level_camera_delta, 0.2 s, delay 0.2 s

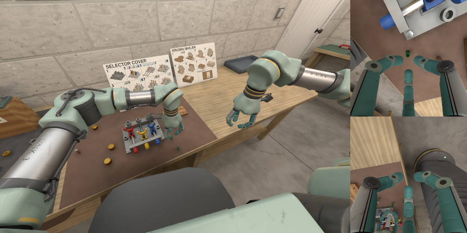R 262 386 330, 0 100 0, -27 0 -96, 24, tips 0 -20 147, 17 10 147, -17 10 147. L -17 493 353, 0 100 0, -49 0 87, 24, tips 0 20 147, 17 -10 147, -17 -10 146. Base. Head -12 46. Camera 1377, 0 72 69, 100 0 0

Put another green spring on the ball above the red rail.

R500500500500500500501t500500500i500500500m500500500 L500507500500500500499t500500500i500500500m500500501 B500500500
